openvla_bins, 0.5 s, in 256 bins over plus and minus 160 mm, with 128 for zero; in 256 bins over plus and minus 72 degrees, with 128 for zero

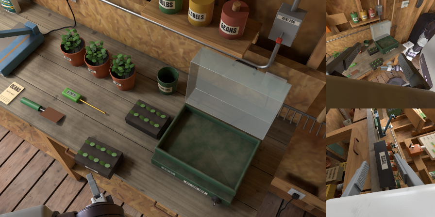R -276 273 1264, -44 -76 47, 0 -53 -85, 68. L -470 39 698, 83 -16 53, 34 90 -26, 104. Camera 1237, -1 -52 -85

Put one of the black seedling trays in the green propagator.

142 108 138 128 129 128 168 128 128 128 128 128 128 255
